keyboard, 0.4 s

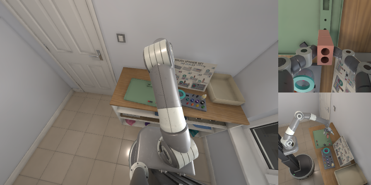R 195 662 655, 1 100 5, 25 -5 97, 22, tips 0 -24 175, 30 99 174, 0 22 178, -30 100 174. Base. Camera 1724, 0 83 56, 100 0 0

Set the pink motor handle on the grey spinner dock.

> d84 r22 s33 x15 index 0 -3 2
